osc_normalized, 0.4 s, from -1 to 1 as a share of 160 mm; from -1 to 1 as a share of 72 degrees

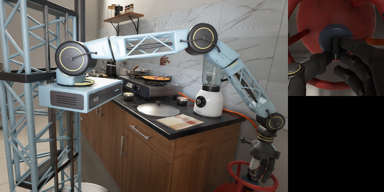R 876 183 644, 0 -1 -100, 70 71 0, 8, tips 0 -17 176, 30 15 178, 0 14 178, -30 7 175. Base. Camera 506 -667 1157, -22 95 -23, 97 24 7

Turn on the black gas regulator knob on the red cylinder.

[-0.040, 0.009, 0.326, 0.000, 0.000, -0.007, 0.70, 0.000, -0.063, 0.000, 0.000, 0.054, -0.001, 0.000, 0.059, -0.003, 0.000, 0.078, 0.006, 0.000, 0.000, 0.000]
